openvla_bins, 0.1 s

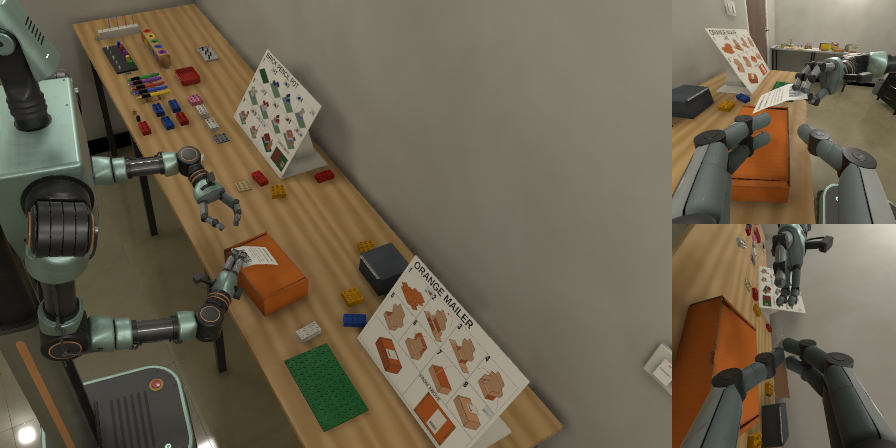R -260 91 1650, 19 -62 76, 25 -71 -65, 0, tips 0 -6 145, 12 6 146, -12 8 147. L -305 -5 1733, 55 76 -34, -81 37 -46, 29, tips 0 24 145, 12 -22 147, -12 -23 147. Base. Camera 2158, 6 -72 -69

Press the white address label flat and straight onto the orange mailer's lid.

128 128 128 128 128 128 0 128 128 128 128 128 128 128 128 128 128 128 128 128 128 128 60 128 128 128 128 128 128 128 128 128 128 128 128
